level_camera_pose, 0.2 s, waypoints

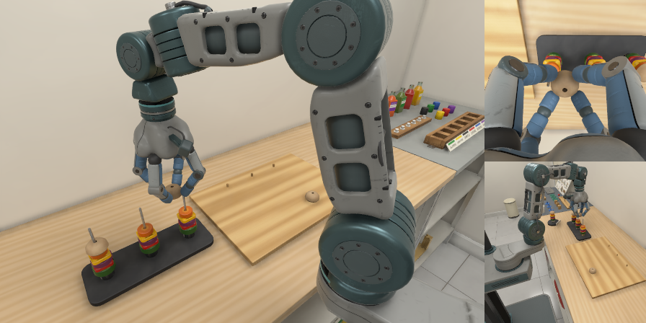R -147 340 456, 0 100 0, -99 0 14, 33, tips 0 -27 156, 26 0 155, 0 25 155, -26 0 155. Base. Camera 516, 0 52 86, 100 1 0
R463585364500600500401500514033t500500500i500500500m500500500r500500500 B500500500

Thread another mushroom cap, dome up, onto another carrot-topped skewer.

R452586359500600500401500514018t500506498i491500496m500491496r510500496
